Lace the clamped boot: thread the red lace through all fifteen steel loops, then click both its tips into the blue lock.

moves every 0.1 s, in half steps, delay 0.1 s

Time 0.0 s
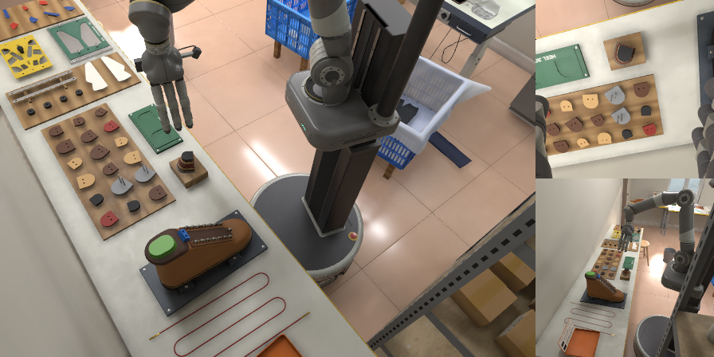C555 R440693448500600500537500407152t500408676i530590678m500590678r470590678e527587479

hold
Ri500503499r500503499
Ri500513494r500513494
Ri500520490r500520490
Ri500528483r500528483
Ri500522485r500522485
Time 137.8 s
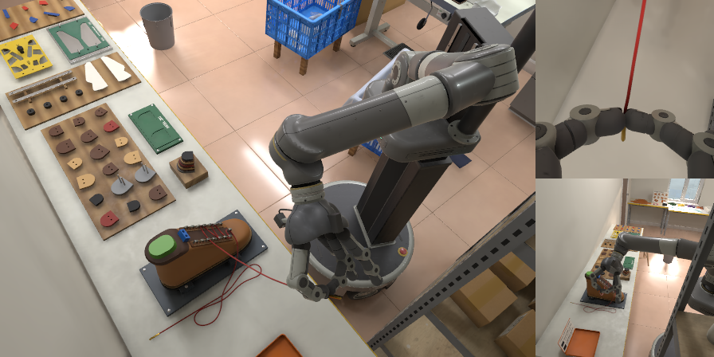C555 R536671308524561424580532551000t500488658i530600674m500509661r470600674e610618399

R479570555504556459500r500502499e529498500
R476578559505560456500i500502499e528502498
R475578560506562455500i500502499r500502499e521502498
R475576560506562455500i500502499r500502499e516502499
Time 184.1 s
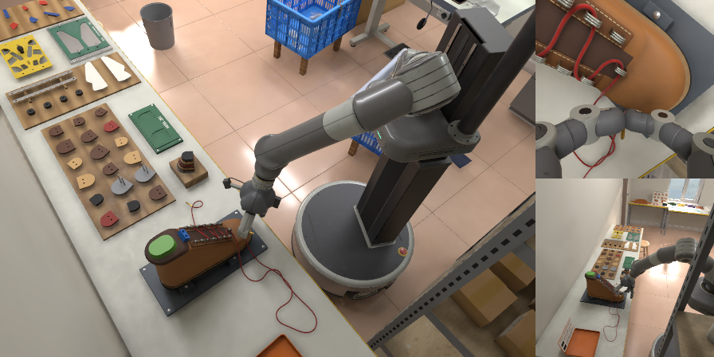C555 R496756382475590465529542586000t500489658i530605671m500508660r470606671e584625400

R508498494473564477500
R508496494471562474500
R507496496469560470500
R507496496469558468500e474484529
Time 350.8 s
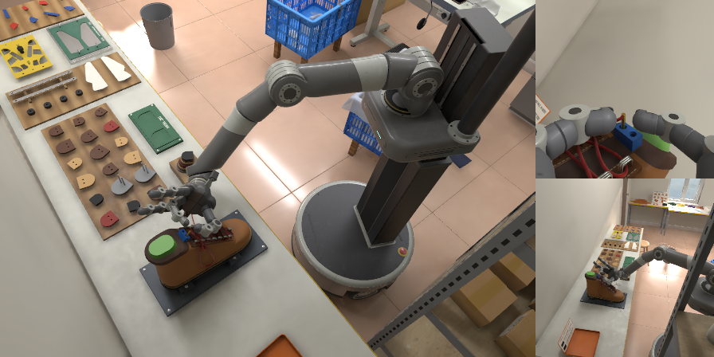C555 R462722367503458409415451520014t500480658i530624657m500518660r470625656e520679455

R509496568544510502500e522370497
R501508581560506508500e535372477
R492512586569502514500e543384464
R487516585573498516500e548404454
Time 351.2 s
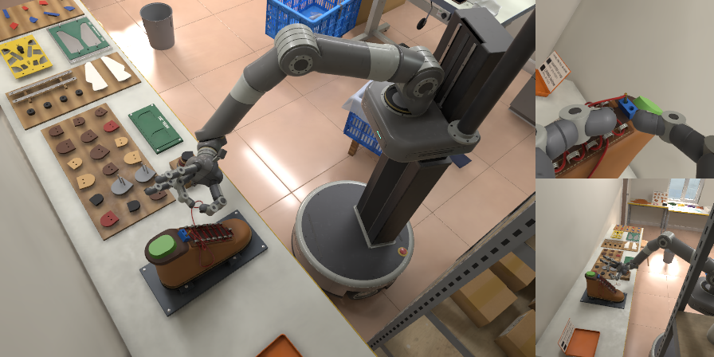C555 R463723382496494400418443506014t500480658i530624657m500518660r470625656e524652455

R484520580576496517500e550426441
R483526576576494517500e550446431
R482536564575492515500e545472423
R479548552575490513500
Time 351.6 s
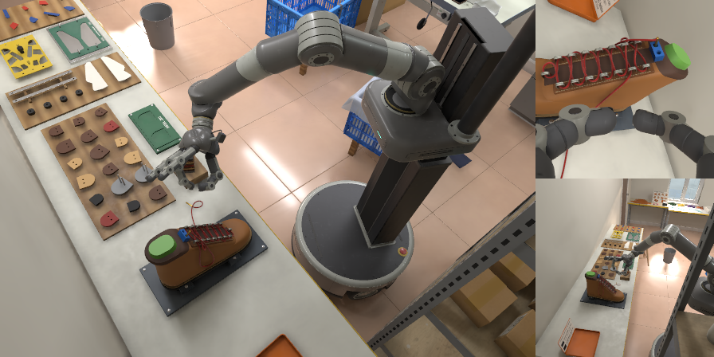C555 R460729401496547412426439471014t500480658i530624657m500518660r470625656e535635444

R473560539577488511500
R471570529576486510500
R473578520578484509500
R473582518575482508500e524592405
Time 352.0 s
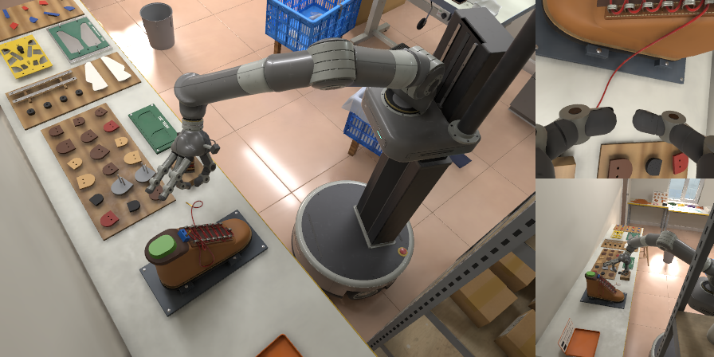C555 R455742410498582443433456440014t500480658i530624657m500518660r470625656e541639427

R476584514567484506500e520600422
R481586510555488507500e512598442
R489578505535492506500
R497564499
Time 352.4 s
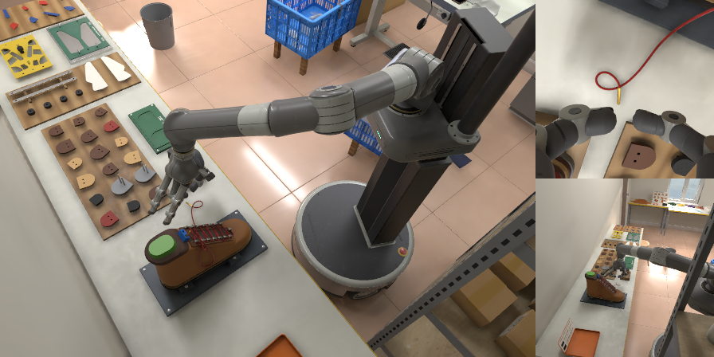C555 R450760415498599487443488419014t500480658i530624657m500518660r470625656e544658411

R501538497
R499514498501500502500
R501502497
hold
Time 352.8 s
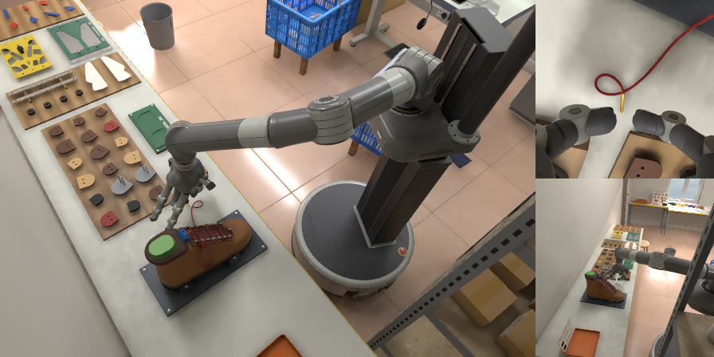C555 R449769415496600494444493418014t500480658i530624657m500518660r470625656e544665410

R500502500t500503500m500497500
R495516503500502500500t500502499i500499501m500496498r500498502
R491532504500504500500t500502500i500500499m500498500r500500501
R489538505500504500500t500502499i500499501m500496498r500498502
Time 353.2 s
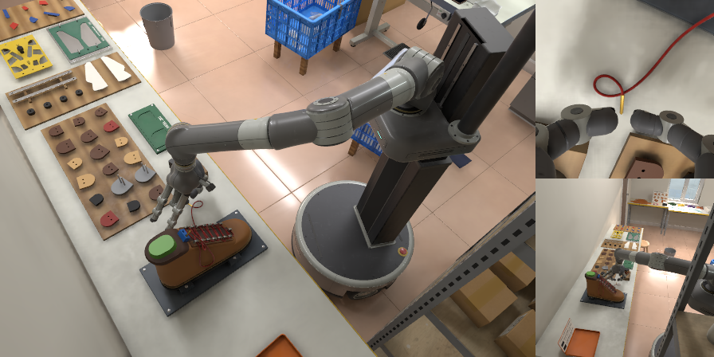C555 R449771415496600494443493418010t500481657i530624657m500515659r470625657e544666410

R491532504500502500500t500501501i500501499m500500501r500500499
R498526504500502500500t500502499i500499501m500497499r500499501
R498518501t500500501i500501500m500502501r500503497
R500516500
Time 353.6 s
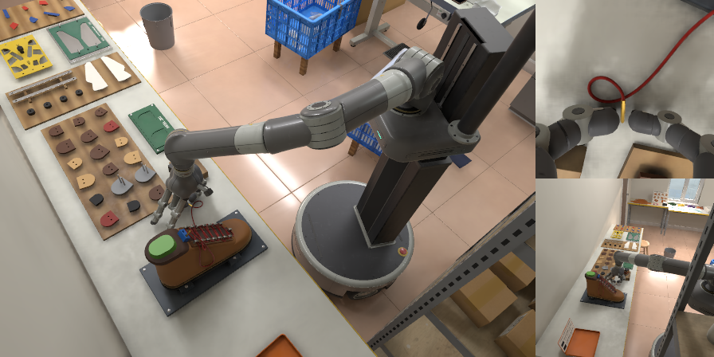C555 R447778416496600494441493419007t500483657i530624658m500513659r470621660e541672412

R500514500m500502501r500503497
R500508500r500503497
hold
Rr500504496
hold
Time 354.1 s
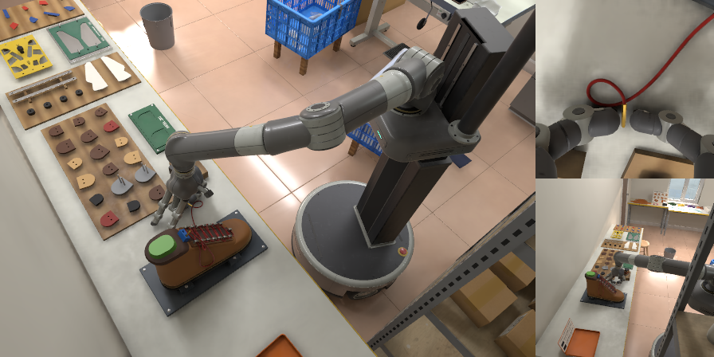C555 R447780416496600494441493419008t500483657i530624658m500515660r470622659e541673412

Rt500502501m500497500r500503497
Rt500504501m500495500
hold
Rt500503501m500495500r500503497
Rt500503501m500495500
hold
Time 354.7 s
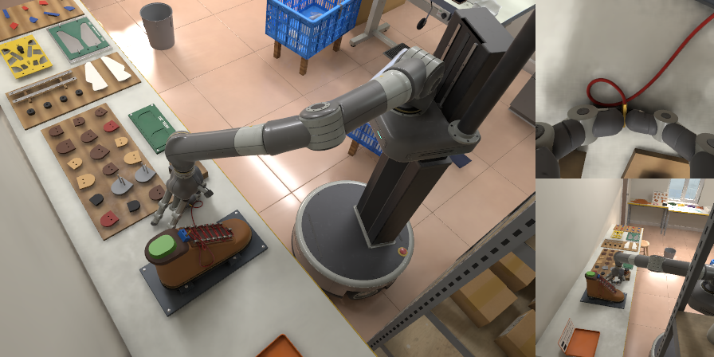C555 R447780416496600494441493419000t500487657i530624658m500510660r470621660e541673412

Rt500498501m500499500
Rt500499500i500499501m500497498r500502498
Rt500500499i500495505m500496497r500498502
Rt500502500i500492507m500495498r500495504
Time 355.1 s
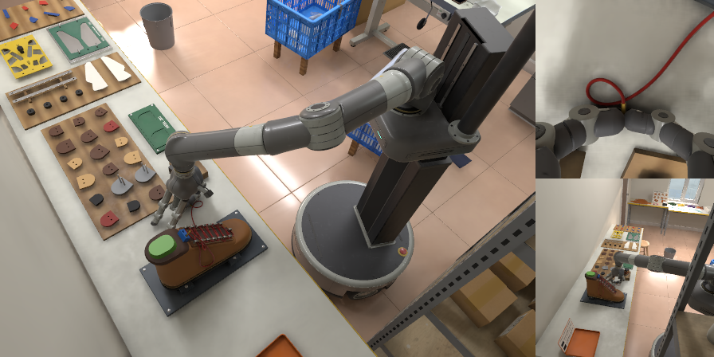C555 R447780416496600494441493419000t500488657i530624658m500508660r470620661e541673412

Ri500491507m500496498r500494504
R502504499i500492506r500495504
Ri500494504r500494504
Ri500494504r500493504
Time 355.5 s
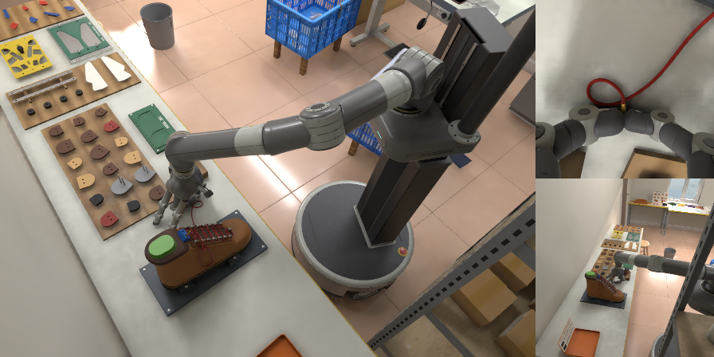C555 R447780416496600494441493419000t500488656i530614666m500508660r470614666e541673412

Ri500494504r500496502
R502496499500498500500i500494504r500495503
R502488499500492500500r500492504
R502476499501476502500
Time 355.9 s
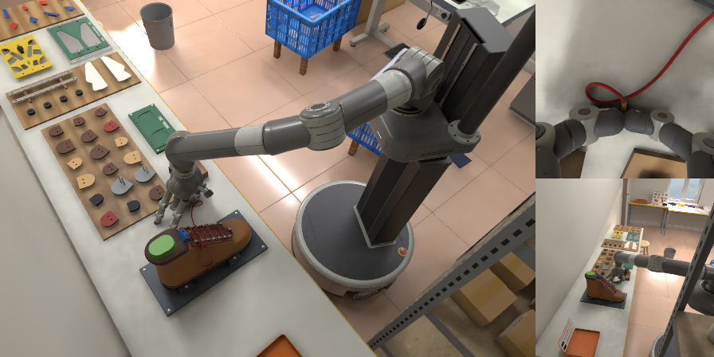C555 R447779416496600494442493419000t500488657i530608670m500508660r470609669e541673412

R503464501502460503500t500502499m500496498r500494503
R506458501503444505500
R510456501503432508500
R519460500503428508500
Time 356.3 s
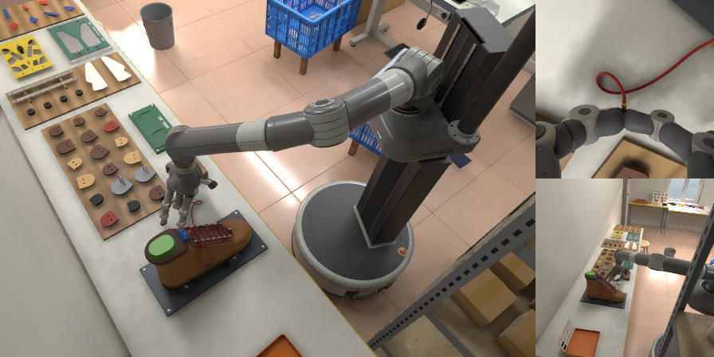C555 R448773416495600494468493406000t500488657i530605672m500508660r470601673e543668410

R527464501504426507500e531472475
R535472503507426507500
R543480503507426507500
R549484501507426507500
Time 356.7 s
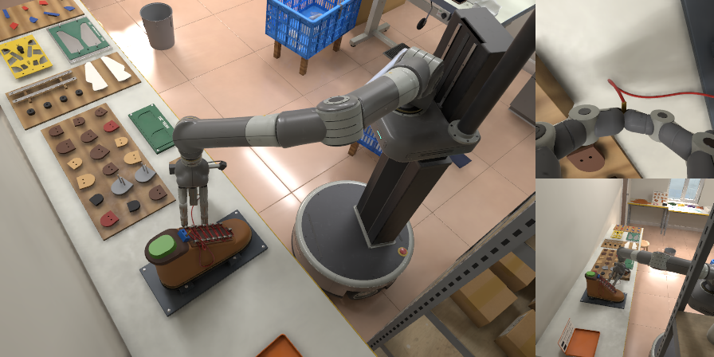C555 R454765416493600493524495403000t500488657i530605672m500508660r470600674e550661405

R551486505507426507500
R554486505507426507500
R555488504506426508500
R557488503506426508500e549482473
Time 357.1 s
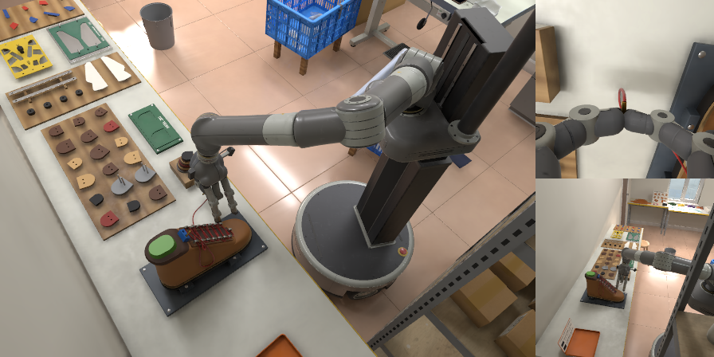C555 R465761417490599493572503431000t500488657i530605672m500508660r470598674e559654399

R556488501508426509500e550484474
R552488502508426509500e544480480
R551488505507426507500e542478484
R552490502507428507500e542484484
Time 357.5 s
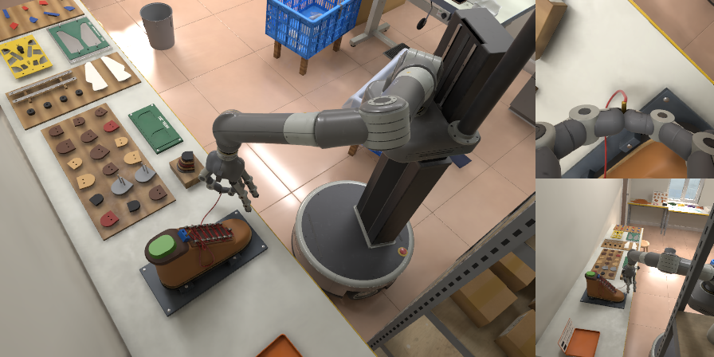C555 R477759418487599491598511481000t500488657i530605672m500508660r470599674e570649394

R549490494507428507500e542488484
R543492486508426509500e541494482
R538496477508426509500e541500482
R532500469508426509500e540508481
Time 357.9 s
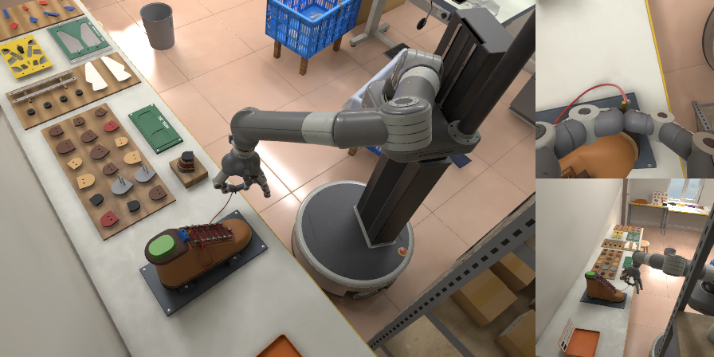C555 R487756417486598489591517537000t500488657i530605672m500508660r470600674e580646390

R527502461509428511500e540512481
R521502455509428511500
R513502451509428511500
R500502450510428512500
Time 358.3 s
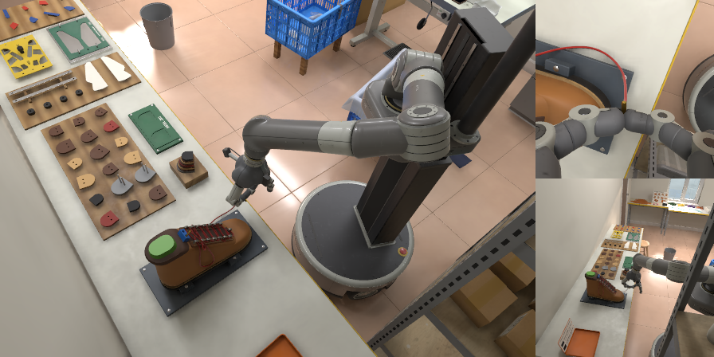C555 R494757408484598488556519581000t500488657i530605672m500508660r470600674e589648386

R490500449510428512500
R486500447510428512500e517530486
R483500449510430512500
R486502454509436511500
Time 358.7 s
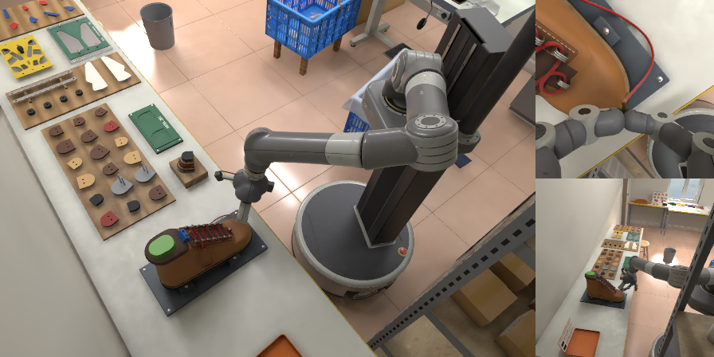C555 R492757397483598487503514599000t500488657i530605672m500508660r470600674e593653383

R492504462507448510500
R500514478504468507500
R507522493502486503500
R510522501
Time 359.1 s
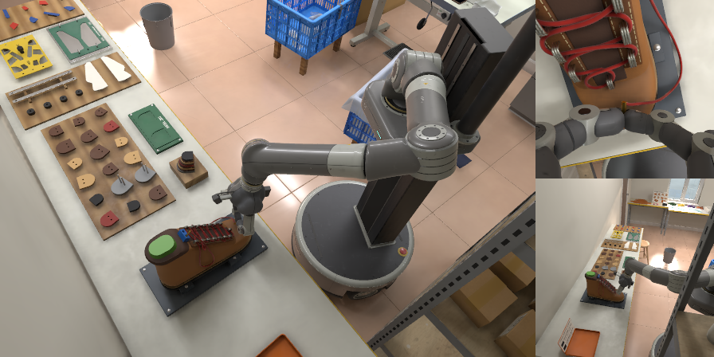C555 R491758389481597486465507594000t500488657i530605672m500508660r470600674e595657381

R511516505
R508508504500500500500
Rt500503498m500497499
hold
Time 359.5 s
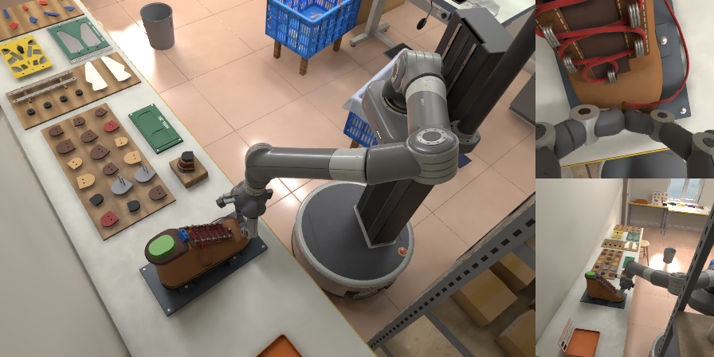C555 R493762389481597486462506592000t500488657i530605672m500508660r470600674e596659381

hold
Rt500502499m500498499
Rt500501500m500499500
R500500500t500498500m500501500
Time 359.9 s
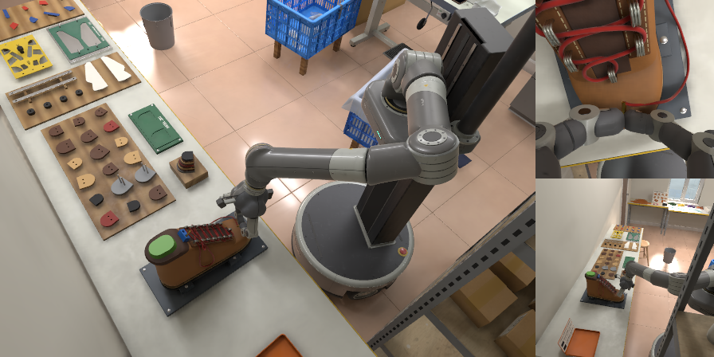C555 R493762389481597486462506592000t500488657i530605672m500508660r470600674e596659381

Rt500497500m500503500
Rt500496500m500504500
Rt500498500i500509494m500505500r500511494
Ri500513491r500516490
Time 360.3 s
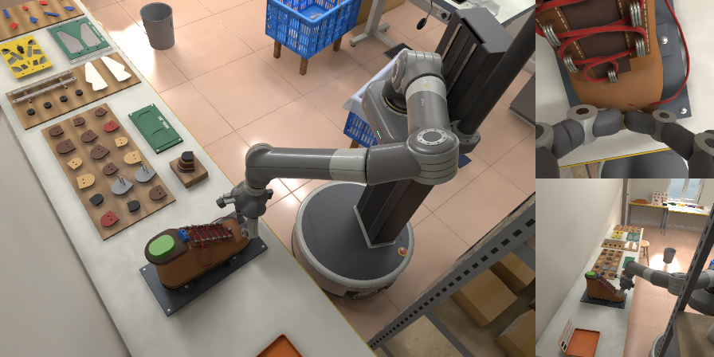C555 R493762389481597486462506592000t500486657i530605672m500509660r470600674e596659381

Ri500512491r500516490
Ri500510492r500514490
Ri500508493r500510492
R497498499r500507494
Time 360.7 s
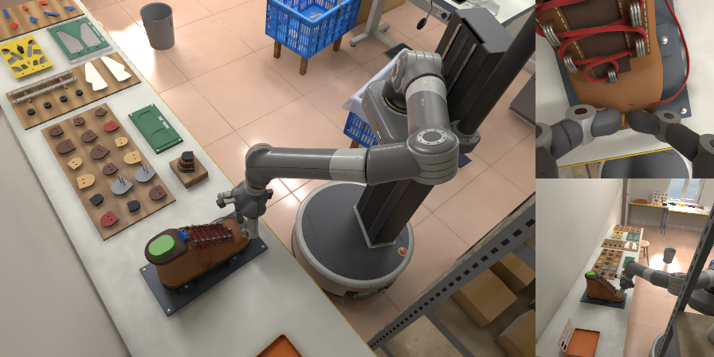C555 R493762389481597486462506592005t500485657i530618662m500513660r470618663e596659381

R491498497
R487496494
R487496494i500501499
R489498498
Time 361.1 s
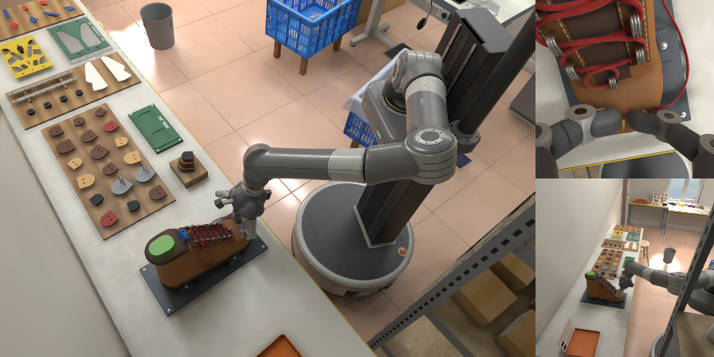C555 R491762388481597486462506592005t500485657i530624658m500514660r470624657e595659381

R492502498
hold
R500502500
hold
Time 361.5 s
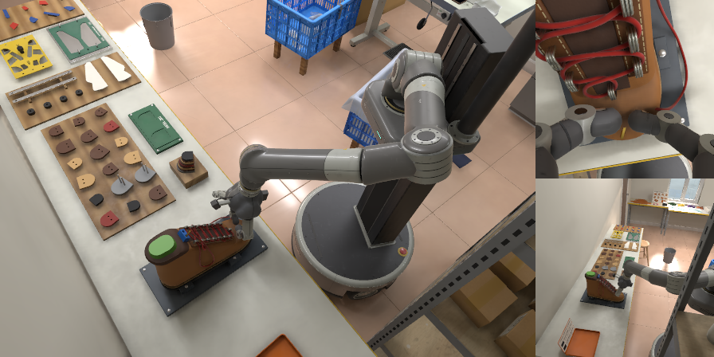C555 R489762388481597486462506592005t500485657i530625657m500513660r470624657e593660381

hold
Rt500504500m500495500
hold
hold
Rt500504500m500495500
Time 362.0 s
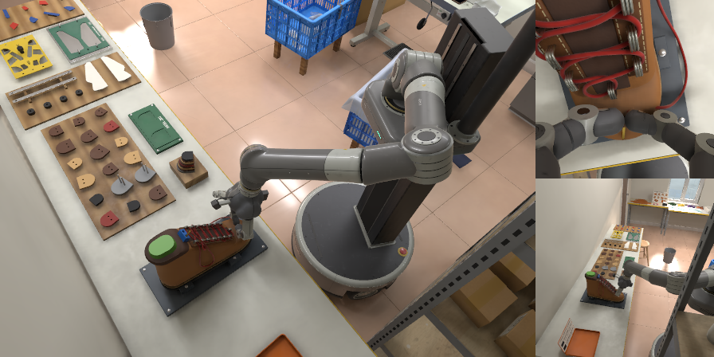C555 R489762388481597486462506592000t500487657i530625657m500510660r470624657e593660381

hold
Rt500504500m500495500
Rt500501499i500499501m500497498r500499501
Rt500503498i500494505m500494497r500493505
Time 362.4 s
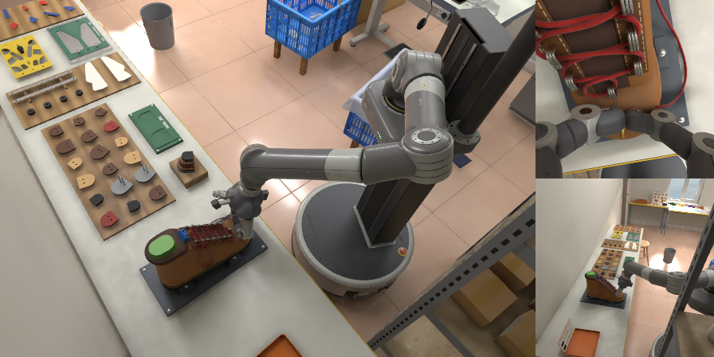C555 R489761388481597486462506592000t500489658i530625657m500508661r470624657e593660381

Rt500504497i500493506m500493496r500493506
Ri500492506r500492506
Ri500492506r500492506
Ri500492506r500492506
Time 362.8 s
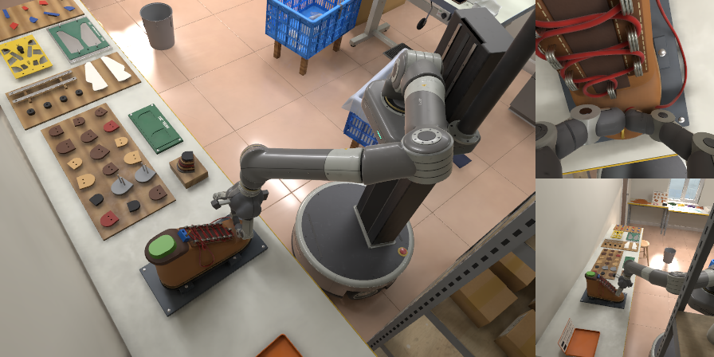C555 R489761388481597486462506592000t500489658i530617663m500508661r470616664e593660381

R498492501498504497500i500492505r500492505
R496474505492512491500i500492505r500492505
R491462511485526484500i500492505r500492505e459458522
R487462516477542472500i500492505r500492505e433448537
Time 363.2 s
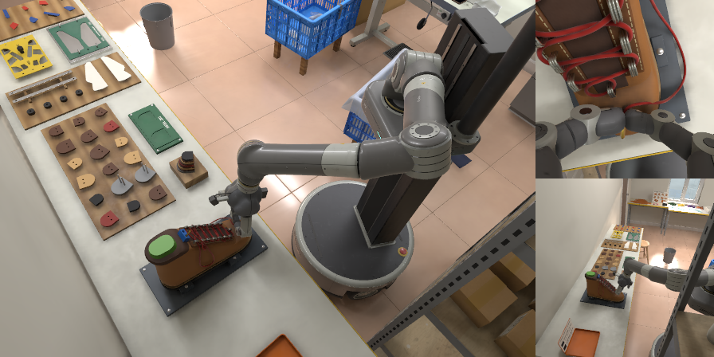C555 R489759388483597484466510594000t500489658i530608669m500508661r470608669e591657383

R483468518470554465500i500492505r500492504
R481472522469558463500i500492504r500494503
R484470523469558463500r500495502
R485470522467556464500
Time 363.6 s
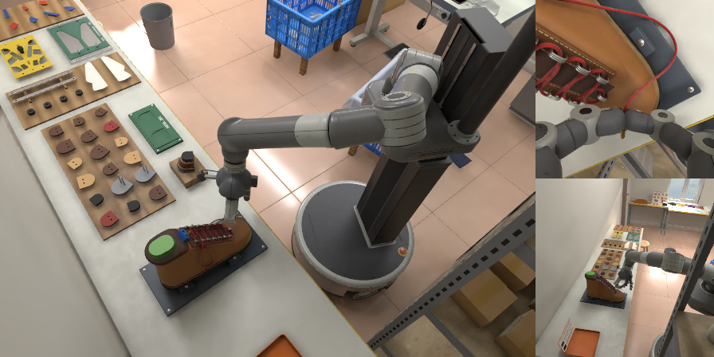C555 R486751392498594465515535593000t500489658i530598675m500508661r470598675e575645393

R484470520466556463500
R484472523466558463500e439466567
R484470523467558462500
R488472518469556460500
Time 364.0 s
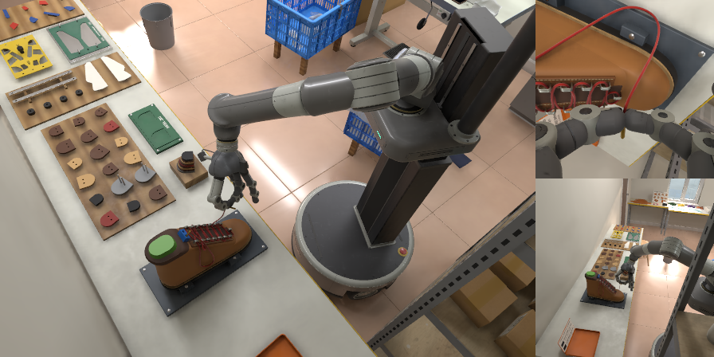C555 R483744396503582442562544565000t500489658i530596676m500508661r470596676e561635407

R486472514470554458500
R484472513470552455500
R484470508473548451500
R484472501474544446500
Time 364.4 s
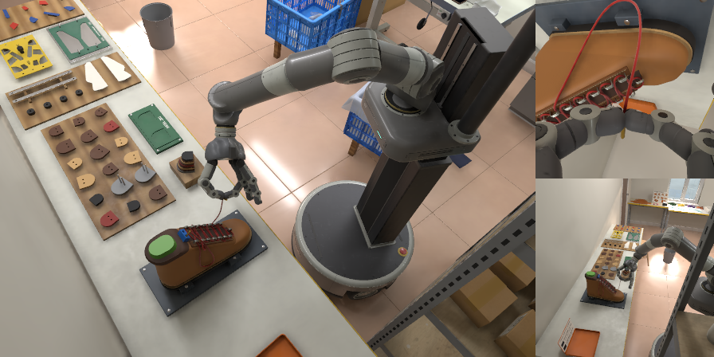C555 R479737398500566425594527523000t500489658i530596676m500508661r470596676e551629422

R485472495475538440500e462502559
R483474492475532437500e461510557
R482474488474526436500e458516559
R483474482473522434500
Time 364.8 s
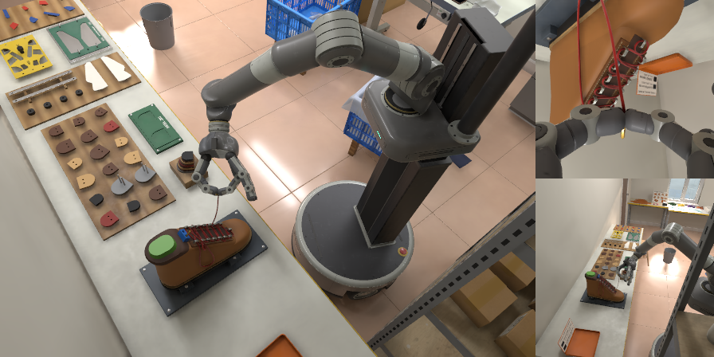C555 R476731397504550414598482495000t500489658i530596676m500508661r470596676e543628435

R484476479474520431500
R484476479474516431500
R486478478474516431500
R486478478473516429500
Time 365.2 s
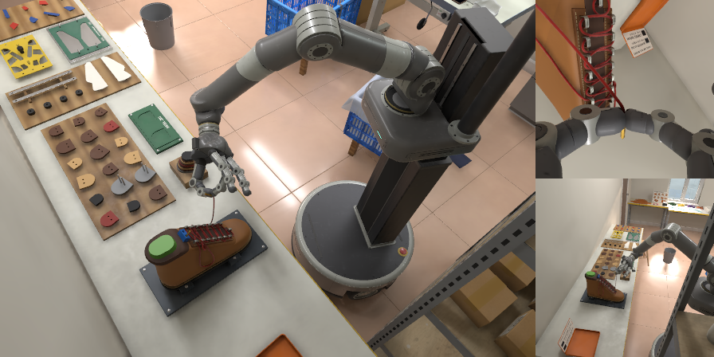C555 R473725392512531406579439489000t500489658i530596676m500508661r470596676e534634448

R486478478473514429500
R486478478475514430500
R486480476477510429500e480534532
R488484472477504429500e480542528
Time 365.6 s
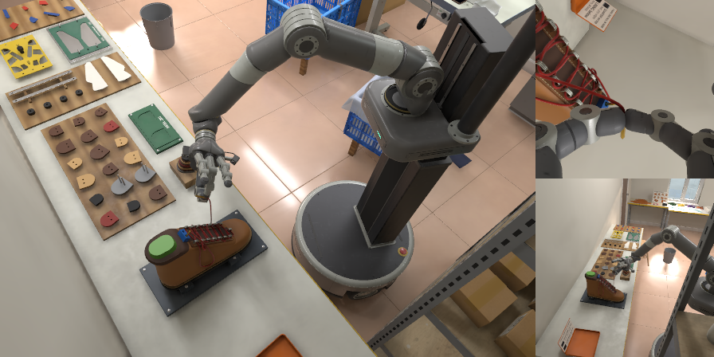C555 R469719387510504401528404499000t500489658i530596676m500508661r470596676e527641459

R487488470477500429500e478550529
R486492468477494429500e478558529
R490494466475488430500e477570523
R489498464476482432500e479580519
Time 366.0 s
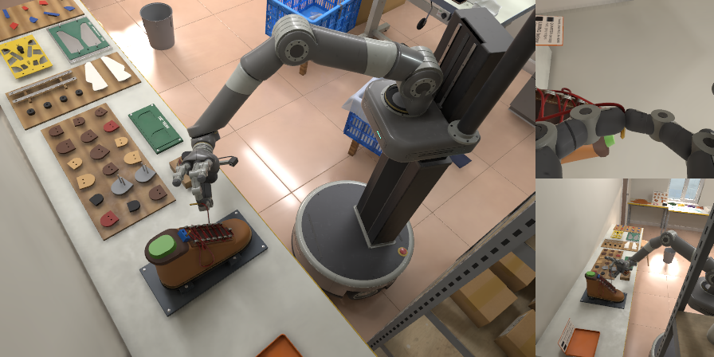C555 R467716381508485402480403513000t500489658i530596676m500508661r470596676e523652465

R490502466476478432500e484584508
R491504465478476433500e487588502
R492506467479478442500
R490508473484484453500
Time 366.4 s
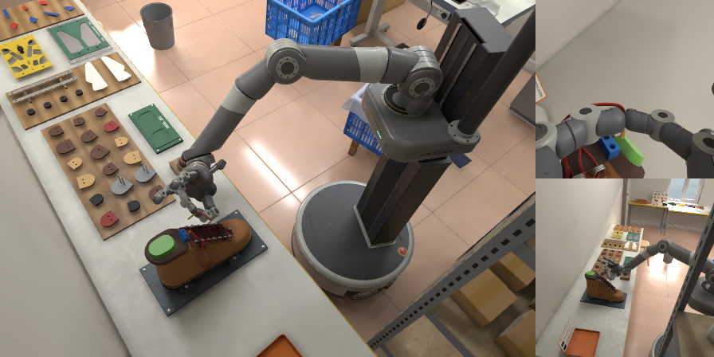C555 R464716372510461408428434520000t500489658i530596676m500508661r470596676e519670467

R488514479489490469500
R488516482496496486500
R491516489
R495506496
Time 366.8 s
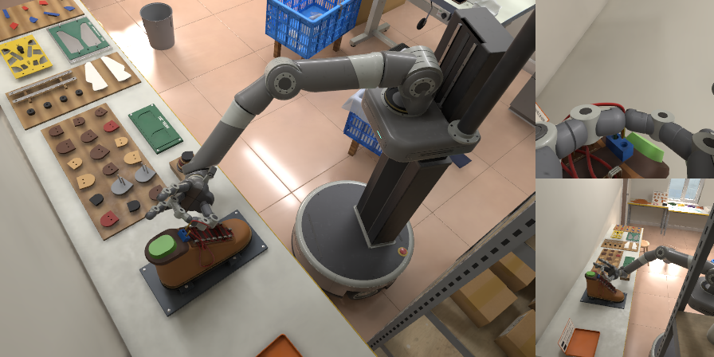C555 R461719367508453412415451518000t500489658i530596676m500508661r470596676e519683465

hold
hold
hold
Rt500505497i500501499m500491495r500502499
Rt500510494i500505497m500483489r500505498
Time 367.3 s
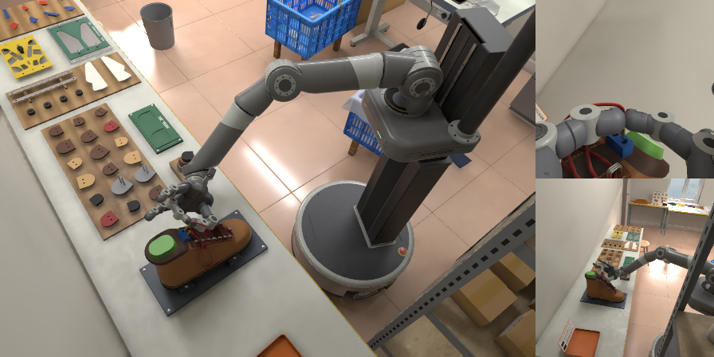C555 R461719367508454412415450519000t500489658i530596676m500508661r470596676e519684465

R497502499t500516489i500504498m500475481
R494504499497500499500t500517488i500501500m500473480r500501500
R496506498i500498501r500497501
R496506498i500496502
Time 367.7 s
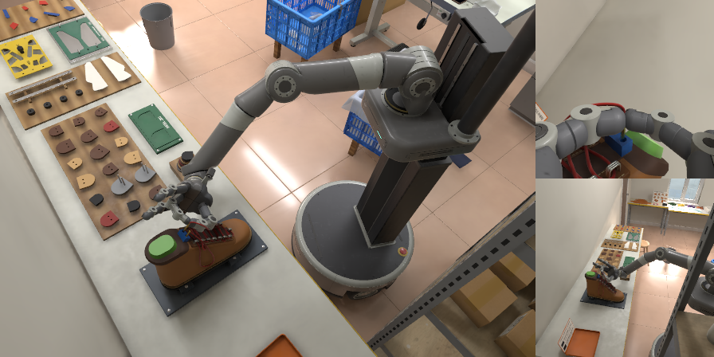C555 R460720367508453412415451519000t500489658i530600674m500508661r470600674e519686464

R495504496t500517488m500472479r500496501
R497506495r500498501
hold
R499502498
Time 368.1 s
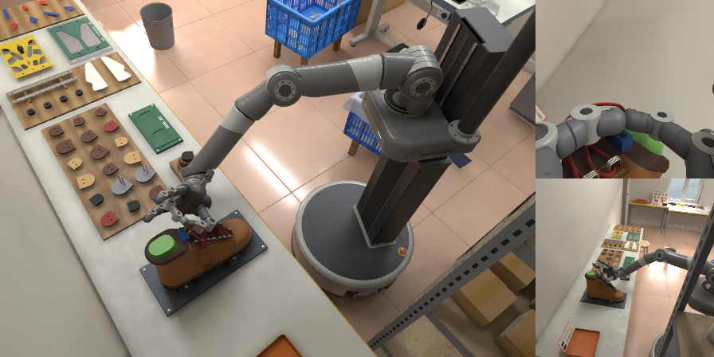C555 R460721367508452412415451519000t500489658i530596676m500508661r470595676e519688463

hold
hold
R496504498
R495506496
R494508494
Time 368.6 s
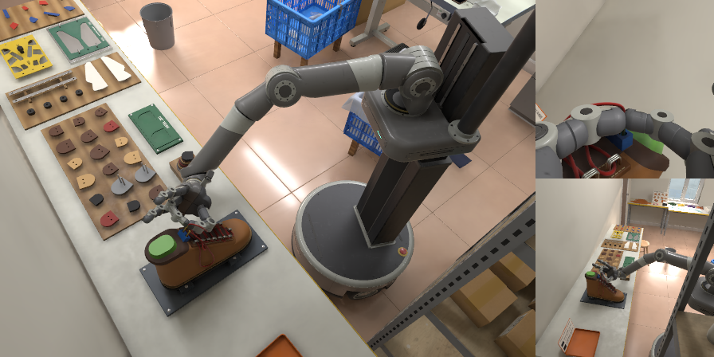C555 R460721366508452412415451519000t500489658i530596676m500508661r470595676e519689463

R494510494
R493512493
R494510494
hold
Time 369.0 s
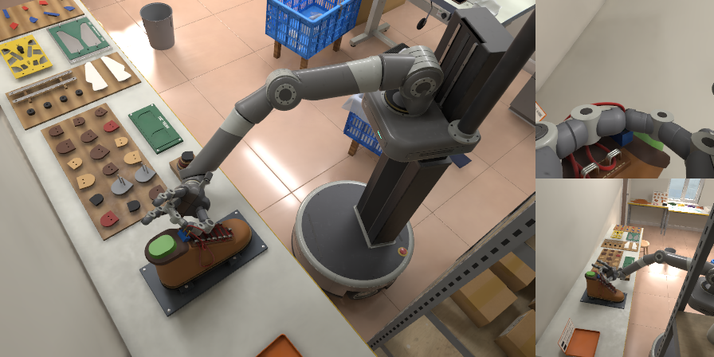C555 R459722366508452412415451519000t500489658i530596676m500507661r470595676e520691462

hold
R495506496
R499502498
R500500500
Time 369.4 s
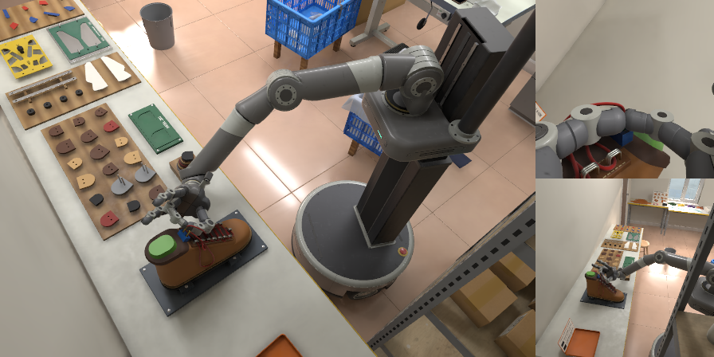C555 R459722366508452412415451519000t500489658i530596676m500507661r470595676e520691462

hold
R500498500
hold
hold
Rt500514490i500502499m500477482r500502499
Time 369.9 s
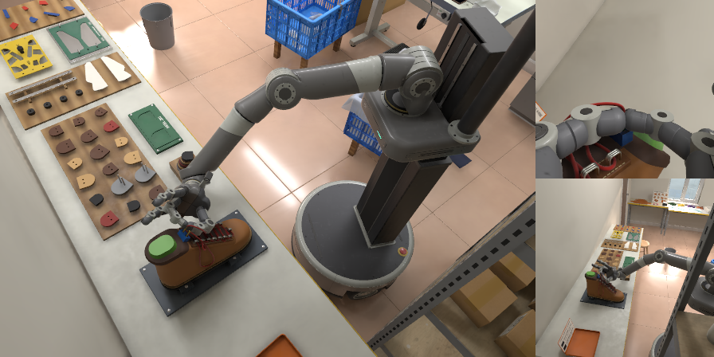C555 R459722366507453412415451519000t500489658i530596676m500507661r470595676e519690463

Rt500501496i500513493m500494492r500514493
Rt500485500i500521488m500515498r500524486
Rt500480501i500518489m500523500r500522486
Rt500476502i500516489m500525502r500517487
R501502502t500485501i500511491m500514501r500507494
